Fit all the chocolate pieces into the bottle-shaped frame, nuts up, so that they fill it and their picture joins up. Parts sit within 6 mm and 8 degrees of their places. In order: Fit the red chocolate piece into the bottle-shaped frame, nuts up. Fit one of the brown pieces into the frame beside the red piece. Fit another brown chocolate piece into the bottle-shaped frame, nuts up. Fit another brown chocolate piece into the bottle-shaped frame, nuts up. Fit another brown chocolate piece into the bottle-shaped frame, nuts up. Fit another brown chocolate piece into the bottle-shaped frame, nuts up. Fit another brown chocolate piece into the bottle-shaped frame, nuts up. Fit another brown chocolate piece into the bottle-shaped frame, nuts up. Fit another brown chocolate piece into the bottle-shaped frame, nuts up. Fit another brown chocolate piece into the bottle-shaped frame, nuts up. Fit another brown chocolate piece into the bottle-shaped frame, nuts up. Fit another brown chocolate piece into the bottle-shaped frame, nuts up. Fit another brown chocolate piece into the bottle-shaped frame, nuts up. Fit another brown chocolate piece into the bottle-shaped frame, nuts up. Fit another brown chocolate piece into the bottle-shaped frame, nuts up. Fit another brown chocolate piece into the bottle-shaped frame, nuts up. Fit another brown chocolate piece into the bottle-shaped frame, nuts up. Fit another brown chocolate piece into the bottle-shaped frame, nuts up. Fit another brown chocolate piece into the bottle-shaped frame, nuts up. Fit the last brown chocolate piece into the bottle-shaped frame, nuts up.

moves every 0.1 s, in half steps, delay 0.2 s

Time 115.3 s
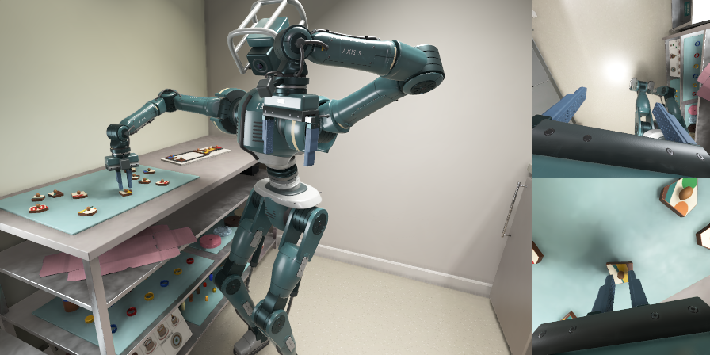C518 R364609530501600499577500564022e392529596 L511540406500600500435500576110e583494428

hold
hold
R500500500500500500487
hold
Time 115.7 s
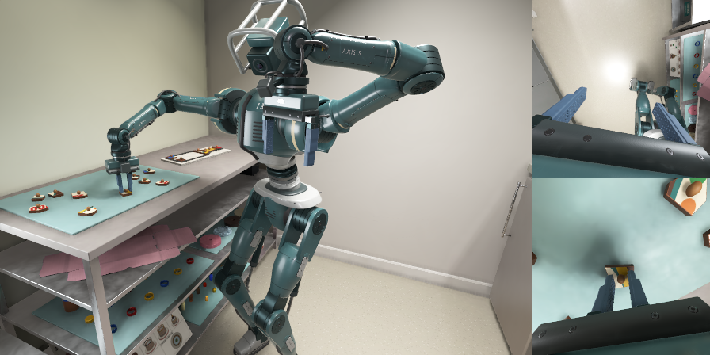C518 R364611530501600499577500564022e392529595 L511540406500600500435500576110e583494428

hold
hold
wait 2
R500482500
R500464502
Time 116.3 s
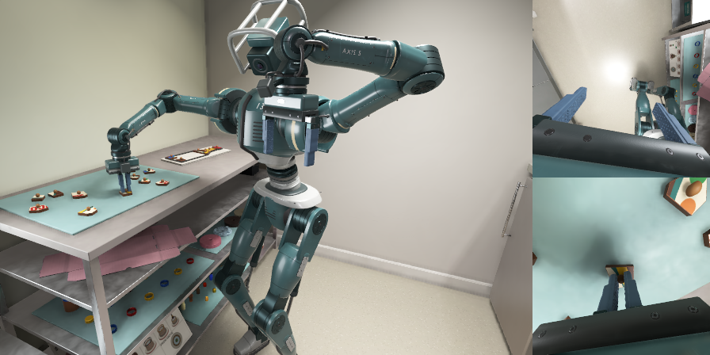C518 R364611530501600499577500564011e392529595 L511540406500600500435500576110e583494428

R502450509500502500500
R505448517500504500500
R511460539500508500500
R516478564500512500500
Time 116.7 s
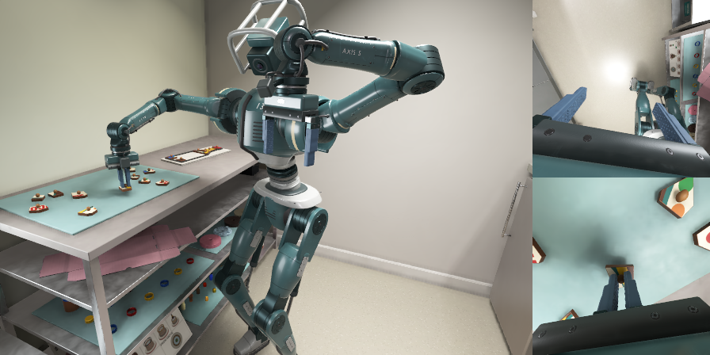C518 R364603532501600499578500563011e394528599 L511540406500600500435500576110e583494428

R521488588500518500500
R527492601500520500500
R528496605500522500500
R528496605502522498500
